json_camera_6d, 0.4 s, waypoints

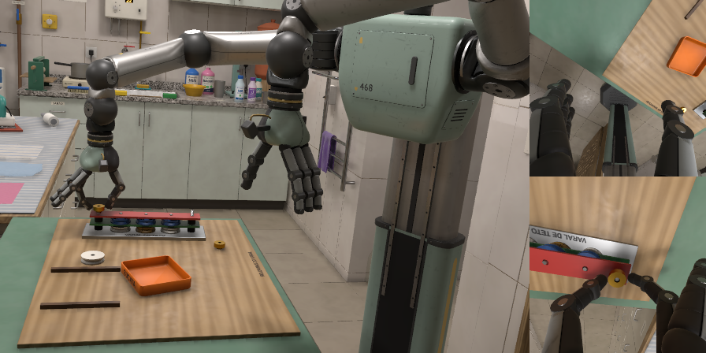R -409 66 1400, -10 96 24, -90 2 -44, 30, tips 0 -25 145, 23 103 129, 0 22 146, -23 102 130. L 20 26 992, -8 97 24, -70 -23 67, 126, tips 0 76 145, 23 -74 147, 0 -74 147, -23 -74 147. Base. Camera 527, 9 -97 -24
{"right": {"position": [-0.409, 0.066, 1.400], "rotation": [0.428, 0.262, -0.865, -0.899, 0.022, -0.438], "gripper": 0.030, "thumb": [0.000, -0.025, 0.145], "index": [0.023, 0.103, 0.129], "middle": [0.000, 0.022, 0.146], "ring": [-0.023, 0.102, 0.130]}, "left": {"position": [0.020, 0.026, 0.992], "rotation": [-0.706, 0.113, -0.699, -0.703, -0.230, 0.672], "gripper": 0.126, "thumb": [0.000, 0.076, 0.145], "index": [0.023, -0.074, 0.147], "middle": [0.000, -0.074, 0.147], "ring": [-0.023, -0.074, 0.147]}, "base": [0.000, 0.000, 0.000]}

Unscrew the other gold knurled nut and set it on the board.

{"right": {"position": [-0.408, 0.066, 1.401], "rotation": [0.829, 0.213, -0.518, -0.551, 0.153, -0.820], "gripper": 0.010, "thumb": [0.000, -0.020, 0.145], "index": [0.023, 0.103, 0.129], "middle": [0.000, 0.017, 0.146], "ring": [-0.023, 0.103, 0.129]}, "left": {"position": [0.021, 0.026, 0.992], "rotation": [-0.706, 0.113, -0.699, -0.703, -0.231, 0.672], "gripper": 0.126, "thumb": [0.000, 0.076, 0.145], "index": [0.023, -0.074, 0.147], "middle": [0.000, -0.074, 0.147], "ring": [-0.023, -0.074, 0.147]}, "base": [0.000, 0.000, 0.000]}
